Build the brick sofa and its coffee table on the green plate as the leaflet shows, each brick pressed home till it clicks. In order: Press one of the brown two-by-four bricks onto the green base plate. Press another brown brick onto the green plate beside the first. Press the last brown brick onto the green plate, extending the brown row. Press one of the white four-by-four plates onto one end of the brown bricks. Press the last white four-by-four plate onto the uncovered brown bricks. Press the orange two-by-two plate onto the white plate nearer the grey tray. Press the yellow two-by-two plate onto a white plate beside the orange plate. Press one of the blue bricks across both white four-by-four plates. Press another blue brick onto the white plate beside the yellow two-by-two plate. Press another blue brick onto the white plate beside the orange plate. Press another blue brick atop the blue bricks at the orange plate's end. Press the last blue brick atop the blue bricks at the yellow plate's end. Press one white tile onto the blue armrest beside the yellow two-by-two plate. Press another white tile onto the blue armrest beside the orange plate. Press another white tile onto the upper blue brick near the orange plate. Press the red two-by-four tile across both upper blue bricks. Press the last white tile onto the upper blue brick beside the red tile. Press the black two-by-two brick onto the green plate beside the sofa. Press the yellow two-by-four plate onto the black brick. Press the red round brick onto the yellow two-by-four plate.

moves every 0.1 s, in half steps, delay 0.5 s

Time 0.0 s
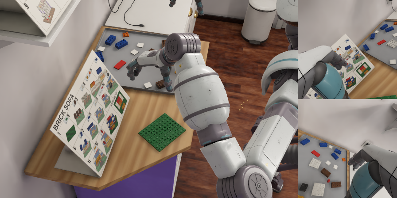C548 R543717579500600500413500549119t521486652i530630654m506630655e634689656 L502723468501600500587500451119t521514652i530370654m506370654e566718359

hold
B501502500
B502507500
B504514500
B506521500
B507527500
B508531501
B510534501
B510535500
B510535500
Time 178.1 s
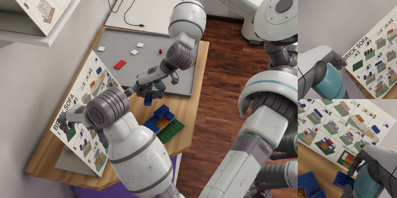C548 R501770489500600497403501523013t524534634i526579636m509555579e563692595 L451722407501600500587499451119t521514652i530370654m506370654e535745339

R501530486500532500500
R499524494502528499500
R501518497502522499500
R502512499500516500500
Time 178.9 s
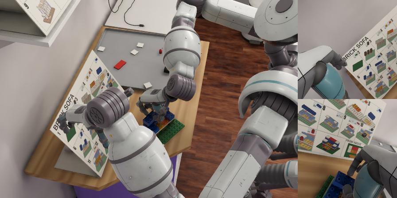C548 R503776470499600497424502565013t524534634i526579636m509555579e545701565 L451722407500600500587500451119t521514652i530370654m506370654e535745339

R500502500502502503500
R501504502503504505500
R503504501
R503504501
R501504502
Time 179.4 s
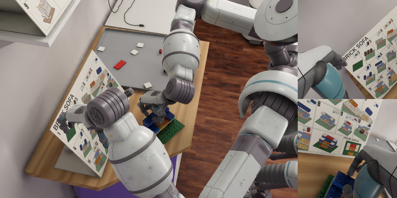C548 R503778470499600497428502570013t524534634i526579636m509555579e544703563 L451722407500600500587500451119t521514652i530370654m506370654e535745339

R501504502
R501502502
R501502502
hold
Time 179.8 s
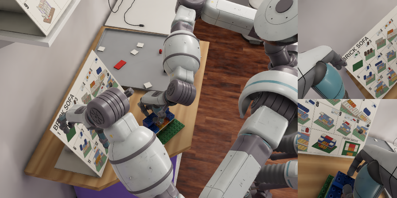C548 R503778470497600498430499571013t524534634i526579636m509555579e544703562 L451723407500600500587500451119t521514652i530370654m506370654e535745339

hold
R500508500t503516493i503484492m500501500
R500514500t503518492i503482491e497526502
R500520500e495544503
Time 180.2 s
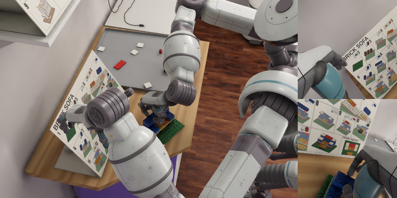C548 R503779471497600498430499571013t524534634i526579636m509555579e544703562 L451722407500600500587500451119t521514652i530370654m506370654e535745339

R500528500e495548503
R500530500t502518492
R500530500
hold
hold
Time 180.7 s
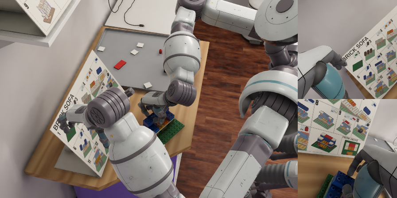C548 R503779471496600498430499571013t524534634i527580636m509556579e544705563 L452722407500600500587500451119t521514652i530370654m506370654e535745339

hold
hold
R498512501t501514495i502486494
R498502501t500505499i501495499
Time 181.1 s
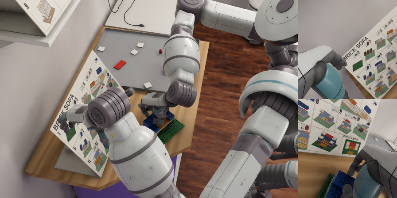C548 R503780471496600498430499571013t524534633i526580635m509556579e543710563 L452722407500600500587500451119t521514652i530370654m506370654e535745339

R498498501t500499500i500501500
R498494501
R500484504t500498500
R500476512t500498500i500502500
R498472529500492500500t500496500i499504500m500500501
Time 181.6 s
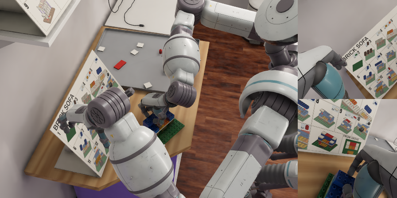C548 R503781471497600498430499571013t524534633i526580635m509556579e543710563 L452722407500600500587500451119t521514652i530370654m506370654e535745339

R495474549500482500500t500493501i499508500m500499506e526478563
R494480570500472500500t500493500i499509499m500498509e540474588
R493488586500466500500m500498509e553482606
R493496598499462498500t500499500m500500507e567492623
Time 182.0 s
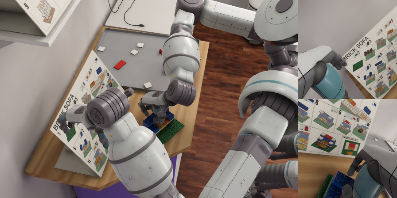C548 R503778471497600498430499571015t524533633i526581635m509556579e544709564 L451722407500600500587500451119t521514652i530370654m506370654e535745339

R494500607499462498500i500501500m500501505e579498628
R492502612500464500500e587506626
R493506614500464500500m500500502e595510621
R492524608502462499500m500500501e593524608
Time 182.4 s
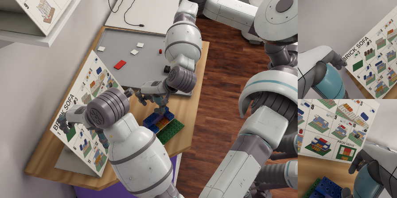C548 R502774482497600498420499560026t524525633i525590635m509554586e549705575 L451723407500600500587500451119t521514652i530370654m506370654e535745339

R491540599500462500500e591528593
R496558583499464498500
R492550571500464500500
R497552559502466499500
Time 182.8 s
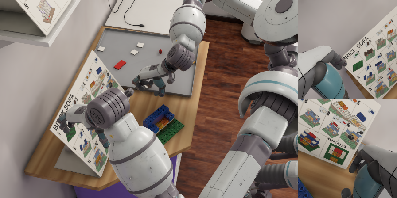C548 R501774504498600498407499536027t524525634i525592635m509554592e564704600 L451723407500600500587500451119t521514652i530370654m506370654e535745339

R495538549500470500500
R497532531500476500500e535514526
R500528516500482500500e520510516
R499518507500490500500e508506507
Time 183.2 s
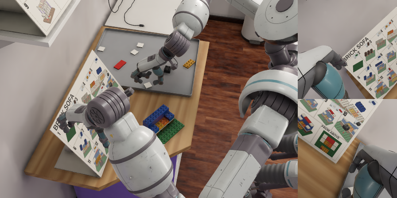C548 R500782524499600499400500510027t524525634i525592635m509554593e582709620 L451722407500600500587500451119t521514652i530370654m506370654e535745340

R499512503
hold
hold
hold
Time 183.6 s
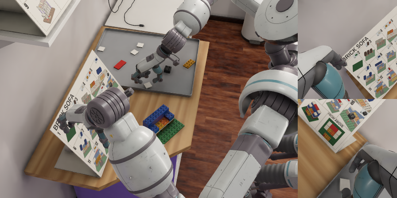C548 R499790533500600500401500489027t524525634i525592635m509554593e592714627 L451722407500600500587500451119t521514652i530370654m506370654e535745340

R502512499t500504500i500497501
R502520499t500506500i500496501
R502518499i500495500
R500508500i501495500
Ri501495500
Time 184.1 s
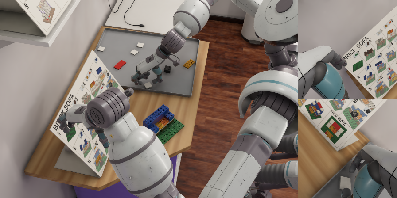C548 R499792533500600500401500486027t524525634i525592635m509554593e593715628 L451722407500600500587500451119t521514652i530370654m506370654e535745339

Rt500501500i501495500
Rt500502500i500495500
Rt500503500i500495500
Rt500503500i500495500
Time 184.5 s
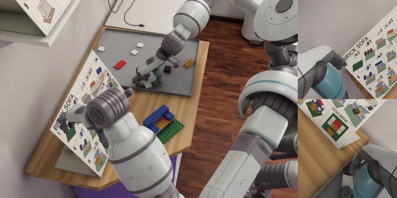C548 R499795533500600500401500486020t524530634i525587635m509554593e593717628 L451723407500600500587500451119t521514652i530370654m506370654e535745339

Rt500499499i500499499
Rt500501498i501497498m500500499
Rt500504498i501496498m500499496
R500496500t500506498i501495498
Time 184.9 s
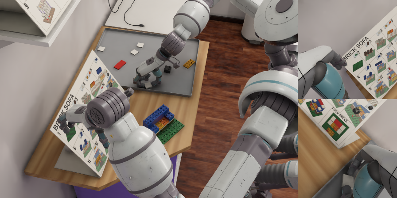C548 R499795533500600500401500486015t524532634i526581635m509554593e593717628 L451722407500600500587500451119t521514652i530370654m506370654e535745339

R500490500m500500496
R500480500i501493497m500500496
R500472500t500505498m500500496
R500468500i501493498m500500496e502474499
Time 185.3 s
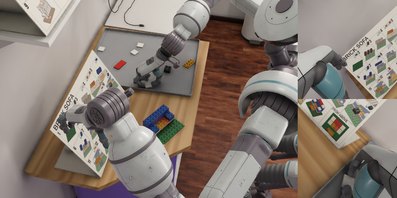C548 R499795533500600500401500486014t524532633i526579635m509554592e593717628 L451723407500600500587500451119t521514652i530370654m506370654e535745339

R500468500
R500474500m500500496
R500482500
Rm500500497
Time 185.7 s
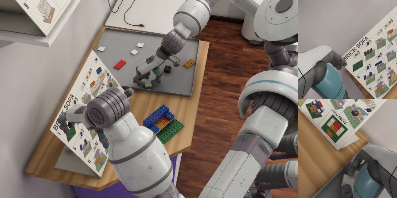C548 R499792533500600500401500486012t525534633i526580635m509554587e593716628 L451723407500600500587500451119t521514652i530370654m506370654e535745339

Rm500501498
hold
hold
R500496496500496500500i501493497m500501499
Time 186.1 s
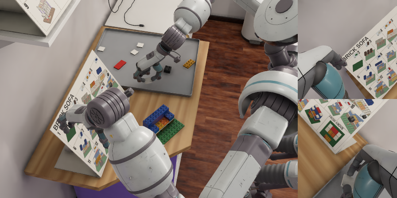C548 R499786533500600500401500487012t525534634i526580636m509554582e594712628 L451722407500600500587500451119t521514652i530370654m506370654e535745339

R501492486500492500500
R503488473500488500500
R504486459500486500500
R506480446500486500500e476480481
R508472436500486500500
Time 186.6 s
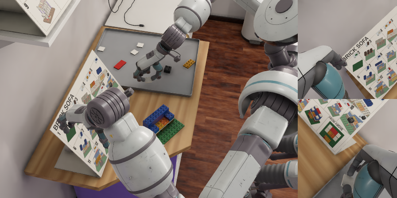C548 R499786533500600500401500486013t525534634i526580636m509555580e594712628 L451723407500600500587500451119t521514652i530370654m506370654e535745339

R508464424500486500500
R510466416500484500500
R508466408498484501500e450474457
R510472403498486501500
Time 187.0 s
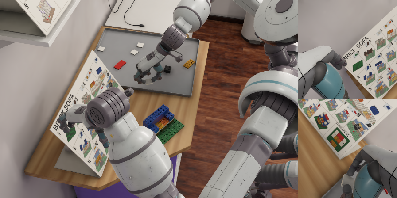C548 R500783526500600500403500478013t525534634i526580636m509556579e592711627 L451722407500600500587500451119t521514652i530370654m506370654e535745339

R512486399499486498500
R511490397500486500500
R514500398500484500500e441498437
R510502400498484501500e446496436
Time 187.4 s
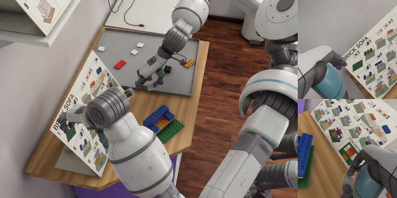C548 R502776511500600501406500467013t525534634i526580636m509556579e584706620 L451723407501600500587499451119t521514652i530370654m506370654e535745340

R510500407498486501500e451494438
R511504413498486501500
R508504424498486501500
R507508434498486501500
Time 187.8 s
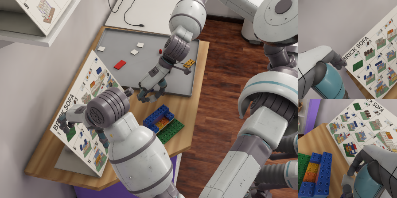C548 R504773489500600501409500458013t525534634i526580636m509556579e572703609 L451722407501600500587499451119t521514652i530370654m506370654e535745339

R506512449498486501500
R505516460500484500500
R502520476500486500500e489508485
R500518488498488501500
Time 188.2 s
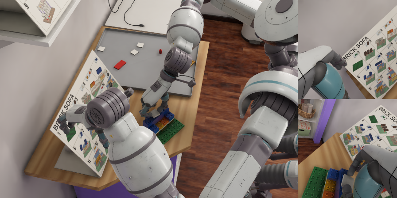C548 R506774470499600500414500448013t525534634i526580636m509556579e561702596 L451723407501600500587499451119t521514652i530370654m506370654e535745339

R503514496498490501500
R502512499498492501500
hold
hold
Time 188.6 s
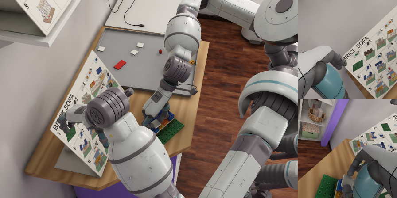C548 R507776460499600501421500439013t525534634i526580636m509556579e555705588 L451722407500600500587500451119t521514652i530370654m506370654e535745339

R500500500
hold
hold
hold
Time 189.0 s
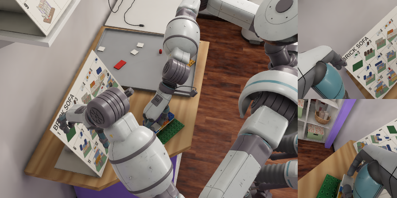C548 R507779459499600500425499434013t525534634i526580636m509556579e555707587 L451722407500600500587500451119t521514652i530370654m506370654e535745339

hold
R501502502
R501502502502500499500
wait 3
R496502505
R491504508501500497500
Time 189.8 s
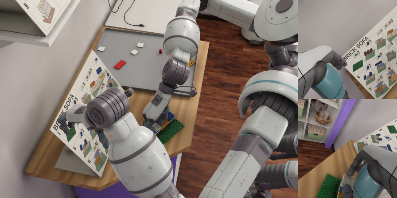C548 R507780459499600500425499434013t525534634i526580636m509556579e555707588 L451723407500600500587500451119t521514652i530370654m506370654e535745339

R489506509
R491506505
R497506502
R498506501
R501506502
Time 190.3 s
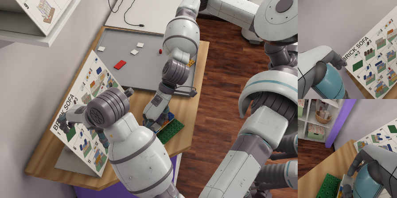C548 R507780459499600500425500434013t525534634i526580636m509556579e555707587 L451722407500600500587500451119t521514652i530370654m506370654e535745339

R500506500
R500504500
R498502501
hold
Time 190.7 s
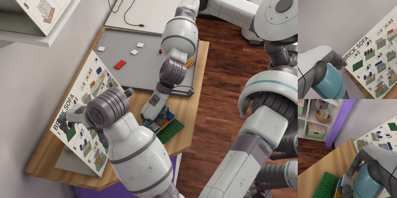C548 R505781461500600501425501434013t525534634i526580636m509556579e555708588 L451723407500600500587500451119t521514652i530370654m506370654e535745339

R497502502
hold
hold
hold
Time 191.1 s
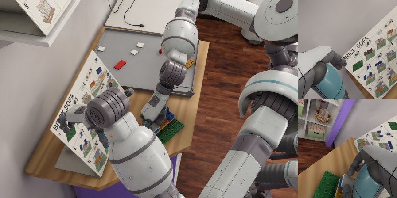C548 R505782461500600501425501434013t525534634i526580636m509556579e555709588 L451722407500600500587500451119t521514652i530370654m506370654e535745339

R500506500t500509496i502489494m500500501
R500514500t501515494i503483492
R500520500t501517493i503482491
R500524500e498506497
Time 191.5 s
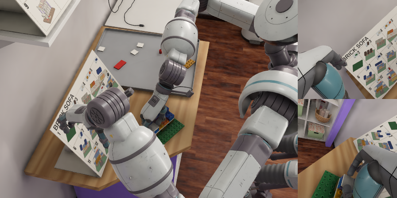C548 R505782461500600501425501434013t524534634i526580636m509556579e555709588 L451722407500600500587500451119t521514652i530370654m506370654e535745339

R501524502i504481491m500500499e498506497
R501528502t502518492i504482491
hold
hold
hold
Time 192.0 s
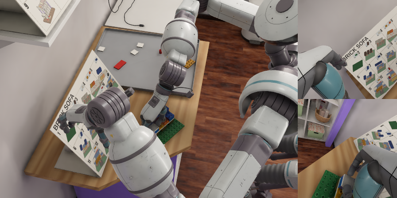C548 R505783461500600500425500434013t524534633i526580635m509556580e555710588 L452722407500600500587500451119t521514652i530370654m506370654e535745339

hold
R499512498t500509497i500490496
R499502498t500499500i500499500
R499498498i500501500
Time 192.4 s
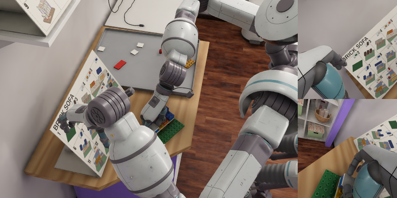C548 R505784461500600500424500434013t525534632i528580635m509556579e555709588 L452722407500600500587500451119t521514652i530370654m506370654e535745339

R500494500
R501482502t500499500i500502500
R500472504t500498500i500502500
R496466518501498502500t500494501i499507500m500499506
R493466536t500491501i498509500m500500507e522470527
R489474561501498502500t500493501i497508500m500500507
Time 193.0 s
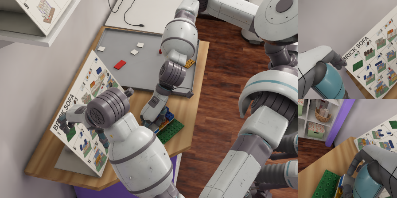C548 R505784461500600501425501434014t524533633i528580635m509556579e555709588 L451723407500600500587500451119t521514652i530370654m506370654e535745339

R485482580504498503500t500497500m500500507
R484494594504496503500m500499506
R482498602504496503500m500499505e554498568
R480500608504498503500m500500503e558498566
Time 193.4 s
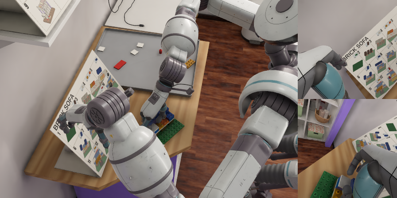C548 R505779463500600501425500434018t524531633i528583636m509555580e556707589 L451722407500600500587500451119t521514652i530370654m506370654e535745339

R479500610504498503500e558502562
R479500610504496503500e561504560
R479504610504496503500e558508554
R477500610e558506550
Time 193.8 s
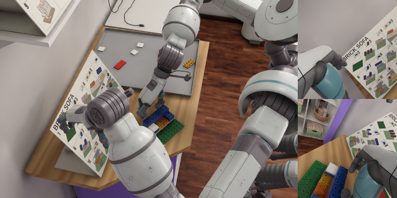C548 R502774478498600503426500432028t524524633i525591635m509555590e564703600 L451722407500600500587500451119t521514652i530370654m506370654e535745340

R482514611503498501500e557516548
R479512610504498503500e558514546
R479516610504498503500e552522540
R481520609504496503500e550522536
